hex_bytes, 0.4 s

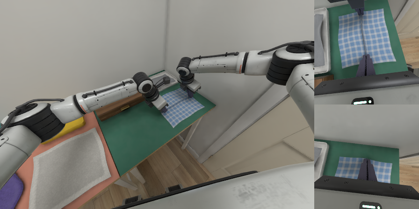R 216 461 493, 36 90 25, 56 1 -83, 2. L 41 462 375, 36 90 24, 56 0 -83, 2. Base. Head -12 48. Camera 1261, 0 74 67, 100 0 0

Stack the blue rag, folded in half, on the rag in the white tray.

81F7FF7B6800800800FF78227FE7B9800800800FE8800800800800800
